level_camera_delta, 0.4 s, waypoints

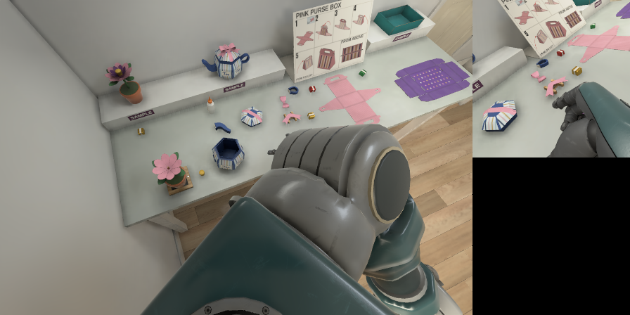R 168 696 383, -55 63 55, 71 1 70, 65, tips 15 -9 124, 15 98 126, 6 44 74, -10 40 66, -21 39 59. Base. Head -50 65. Camera 804, 0 91 42, 100 0 0

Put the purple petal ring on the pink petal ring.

R616530534496526496501t500501500i500504498m500500500r500500500l500500500 B500500500
